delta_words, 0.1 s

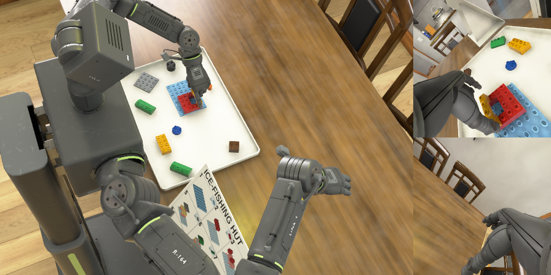R 300 1181 523, 0 100 0, 93 0 36, 81, tips 13 -10 103, 18 89 104, 3 90 105, -11 90 102, -24 88 86. L 14 1555 1017, 1 100 0, -41 0 91, 49, tips 13 2 104, 12 -82 106, 5 -37 55, -9 -36 48, -18 -34 44. Base. Camera 2377, 3 88 48, 100 -3 0

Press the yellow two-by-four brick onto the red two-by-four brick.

R right 0 tipaway 0 L left 27 up 12 near 44 tipaway 0 open 3t500503500i500499500m500500505r500501505l500500502 B500500500
